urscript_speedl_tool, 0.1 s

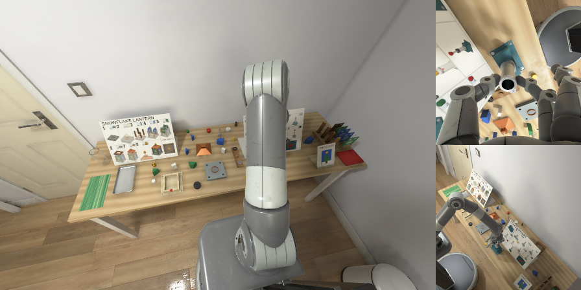R 276 764 570, 0 100 0, -34 0 -94, 27, tips 0 -27 175, 30 94 176, 0 23 178, -30 99 175. Camera 1698, 0 77 64, 100 0 0

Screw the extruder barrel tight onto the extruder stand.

speedl(in_tool([-0.002, 0.003, 0.001, 0.00, -0.01, 1.24]), a=5)
rq_move(234)
set_thumb([0.000, 0.000, 0.000])
set_index([0.000, 0.000, 0.000])
set_middle([0.000, 0.000, 0.000])
set_ring([0.000, 0.000, 0.000])
